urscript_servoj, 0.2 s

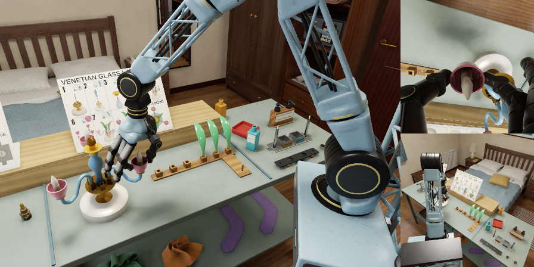R joints 2 25 -1 112 4 39 -61, 672 -23 1059, 7 3 -100, 57 82 6, 46, tips 0 -36 175, 30 95 176, 0 33 178, -30 95 176. Torso joints 567. Base. Camera 283 652 1651, 22 -81 -54, -96 -27 1
servoj([0.0423, 0.4302, -0.0142, 1.9593, 0.0645, 0.6889, -1.0642])
rq_move(178)
set_thumb([0.000, -0.036, 0.175])
set_index([0.030, 0.095, 0.176])
set_middle([0.000, 0.033, 0.178])
set_ring([-0.030, 0.095, 0.176])
set_torso([0.567])
set_base([0.000, 0.000, 0.0000])

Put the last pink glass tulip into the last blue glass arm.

servoj([0.0426, 0.4347, -0.0138, 1.9586, 0.0647, 0.6857, -1.0646])
rq_move(204)
set_thumb([0.000, -0.022, 0.172])
set_middle([0.000, 0.011, 0.172])
set_base([0.000, 0.000, -0.0001])
